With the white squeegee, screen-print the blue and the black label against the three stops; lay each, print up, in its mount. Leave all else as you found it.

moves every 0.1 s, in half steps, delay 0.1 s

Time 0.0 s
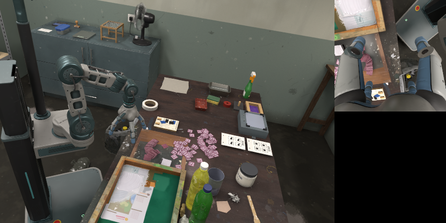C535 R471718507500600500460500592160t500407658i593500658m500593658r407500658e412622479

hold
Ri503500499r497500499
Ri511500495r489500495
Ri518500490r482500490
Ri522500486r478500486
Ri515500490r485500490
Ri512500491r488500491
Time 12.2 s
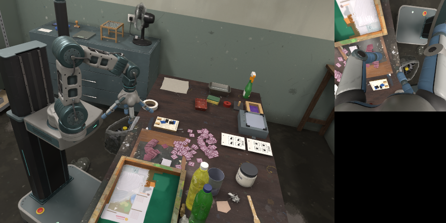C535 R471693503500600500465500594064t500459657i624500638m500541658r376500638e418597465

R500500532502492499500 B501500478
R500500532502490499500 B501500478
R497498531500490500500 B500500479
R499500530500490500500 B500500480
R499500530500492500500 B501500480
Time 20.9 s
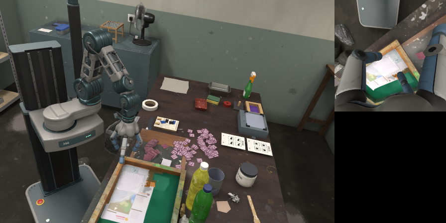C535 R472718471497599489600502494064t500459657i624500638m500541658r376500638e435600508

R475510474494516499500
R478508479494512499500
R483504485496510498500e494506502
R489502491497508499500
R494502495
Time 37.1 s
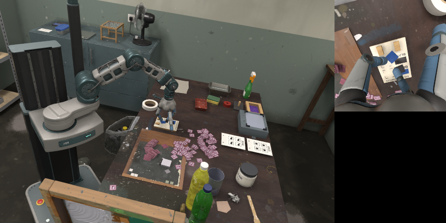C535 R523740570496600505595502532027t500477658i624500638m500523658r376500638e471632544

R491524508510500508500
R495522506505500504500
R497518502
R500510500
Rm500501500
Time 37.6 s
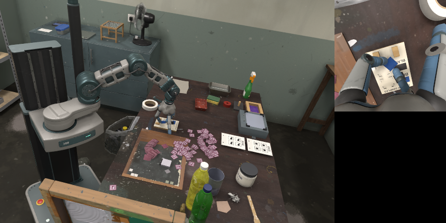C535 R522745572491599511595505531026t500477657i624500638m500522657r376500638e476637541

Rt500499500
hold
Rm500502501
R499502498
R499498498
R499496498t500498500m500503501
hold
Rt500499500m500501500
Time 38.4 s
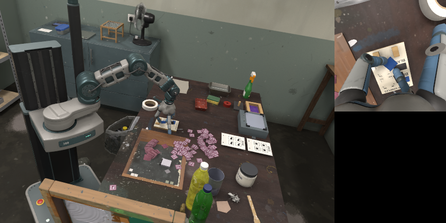C535 R522745572491599512595505531029t500476657i624500638m500524658r376500638e475637541

Rt500501500m500499500
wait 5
R498500501
hold
hold
hold
Rt500504500m500495500
hold
R500498500t500504500m500495500
Rt500504500m500494500
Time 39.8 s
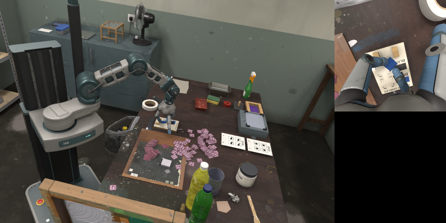C535 R522745572491599511595505531022t500480657i624500638m500520658r376500638e475637541

Rt500504500m500495500
Rt500504500m500494500
Rt500504500m500494500
Rt500501499m500496498
Rt500503498i495500504m500495496r503500502
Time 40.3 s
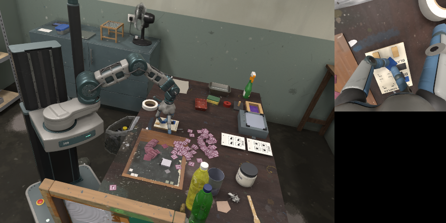C535 R522745572491599512595505531012t500484658i624500638m500515659r376500638e475637541

Ri493500506r504500504
Rm500495497r506500505
Ri494500505r507500505
Ri494500504r505500504
Ri495500504r506500504
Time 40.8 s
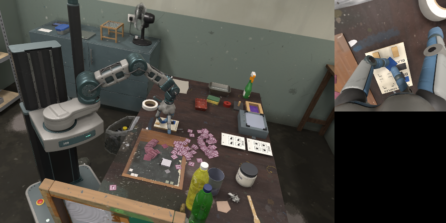C535 R522745572491599511595505531012t500484657i617500644m500515658r382500643e475637541

hold
hold
hold
hold
R499486498
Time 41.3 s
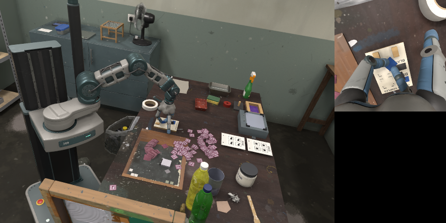C535 R522745572491599511595505531012t500484657i612500648m500515658r388500647e475637541

R498462497i501500499r500500501
R493450476500492500500
R482456439500482500500
R475472408502474499500i499500501r498500498
R469486395502470499500r495500496e482458452
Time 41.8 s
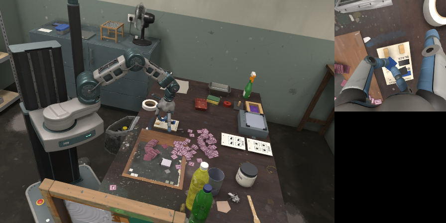C535 R519736563490599511592504539012t500484657i613500647m500515658r388500648e473629537

R467496392500468500500r497500497
R467500392500468500500i501500499r501500501
R470500389500470500500i503500498r504500503
R468500391500470500500
R467500392500468500500i500500499r500500499
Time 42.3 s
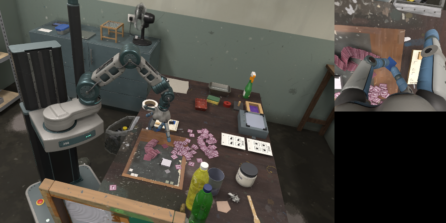C535 R511735534489599510577502564012t500484657i614500647m500515658r387500647e469619523

R468500391499468498500i502500499r500500499
R468500391499468498500i500500499r501500500
R467500392500468500500i498500502
R468500391500470500500i498500501
R468500391500470500500i497500502e491492445
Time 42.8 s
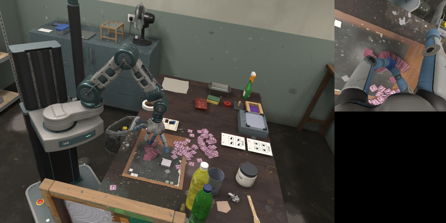C535 R502735505488599507555501583012t500484657i614500647m500515658r388500647e467613508

R468500391500468500500i502500499
R467500392500468500500
R470504392500468500500i501500499
R469512395500470500500i502500499
R477524417499476498500
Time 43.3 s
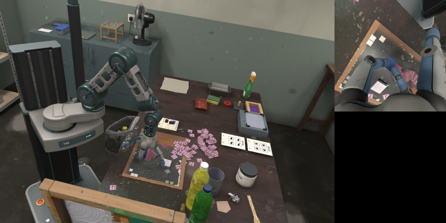C535 R494736477487599504529500596012t500484657i614500646m500515658r389500648e465611491

R485536450499486498500i499500500
R492532478498492501500i501500499
R498516494498498501500i499500500
Ri497500502
R500500500
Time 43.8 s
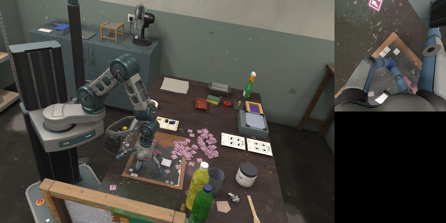C535 R491742467487599503520500598012t500484657i615500646m500515658r389500648e469614482

hold
R498502501
R492514498
R484528499
R486530497
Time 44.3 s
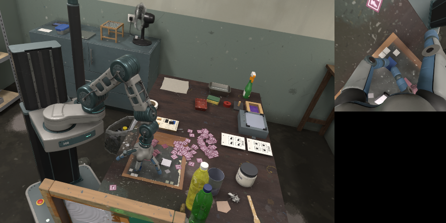C535 R490744467487599503520500598012t500484657i612500648m500515658r389500648e469615481

R493522500
R497512499
hold
hold
R500502500t500502499i501500499m500496498r499500500
R500500500500500500500t500500499i506500496m500499499r495500497
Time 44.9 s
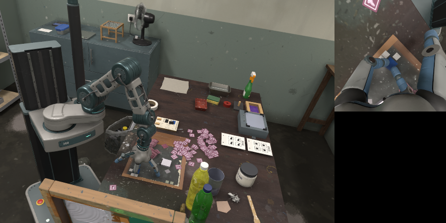C535 R489748466488599503520500598012t500484657i612500648m500515658r388500647e471617479

R499496496498500497500t500498500i511500492m500503500r495500496
R499490488493500493500t500497500i511500491m500505500r492500494
R499490481488498486500i507500494r491500493
R500496478488498482500
R501504484492500488500m500501500
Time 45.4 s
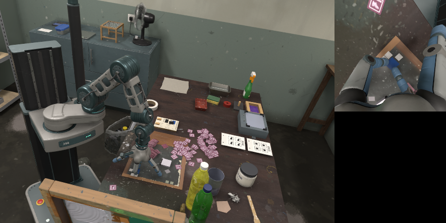C535 R489746464494600498520503598019t500481657i623500639m500519657r380500641e468615480

R501510494
R500508500
R497504499
R493504500
R488502501
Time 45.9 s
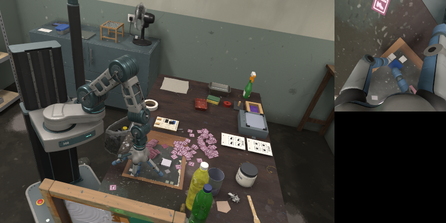C535 R489747462499600495520506598019t500480657i624500638m500519657r376500638e468615480

R487502502
R485502503m500503502
R485502503
R485502503m500504502
R490502500m500504502
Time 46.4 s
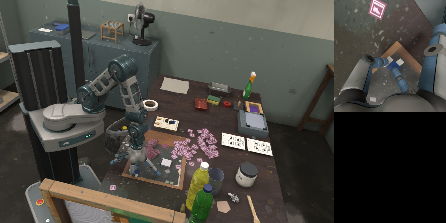C535 R486747463499600494520506598018t500480657i624500638m500517656r376500638e467614479

R495502496m500505502
R497502492
R496502488m500504502e496504498
R496504483m500503502
R496504483
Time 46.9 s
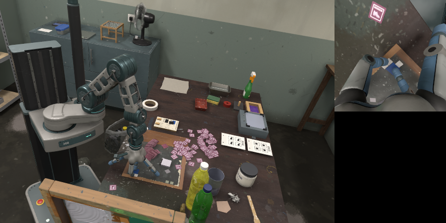C535 R485747462499600495520505598022t500480657i624500638m500521658r376500638e466614479

R497504485
R497506485
R496506488m500499501
R498504489
R497494492m500496500
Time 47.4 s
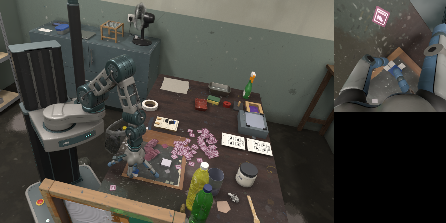C535 R484747459499600496520505598025t500480657i624500638m500525659r376500638e465614477

R501484497m500495499
R508478509500500500500m500497498
R518478519502500499500
R530478526506500498500
R535478529507500500500
